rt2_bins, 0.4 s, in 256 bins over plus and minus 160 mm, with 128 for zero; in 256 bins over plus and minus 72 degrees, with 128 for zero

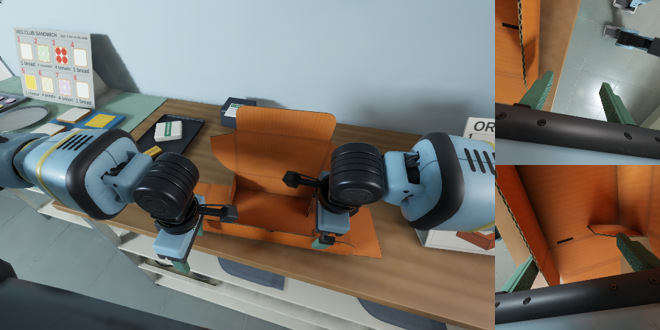R 451 -90 64, 22 2 -97, 97 2 23, 110. L 329 171 54, -1 3 -100, -100 -1 1, 69. Base. Camera 172 17 491, 69 14 -71, 20 -98 0

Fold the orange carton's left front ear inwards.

0 128 128 128 128 128 128 0 164 126 116 128 128 128 94 128 128 128
